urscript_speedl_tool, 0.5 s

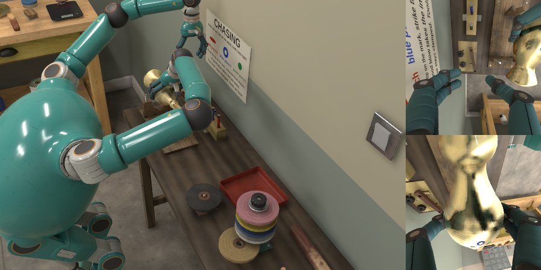R -138 921 1345, -32 86 39, -89 -14 -43, 82, tips 0 -50 145, 12 50 147, -12 50 147. L -34 833 1483, 1 100 -1, -91 0 -41, 43, tips 0 31 145, 12 -30 146, -12 -30 146. Base. Camera 1092, 1 64 76, 100 -1 0

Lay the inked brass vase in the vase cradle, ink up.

speedl(in_tool([-0.004, -0.006, 0.016, -0.04, -0.02, 0.04]), a=5) # right
rq_move(120) # right
set_thumb([0.000, 0.000, 0.000]) # right
set_index([0.000, 0.000, 0.000]) # right
set_middle([0.000, 0.000, 0.000]) # right
speedl(in_tool([0.000, 0.000, 0.000, 0.00, 0.00, 0.00]), a=5) # left
rq_move(166) # left
set_thumb([0.000, 0.000, 0.000]) # left
set_index([0.000, 0.000, 0.000]) # left
set_middle([0.000, 0.000, 0.000]) # left
set_base([0.000, 0.000, 0.000])
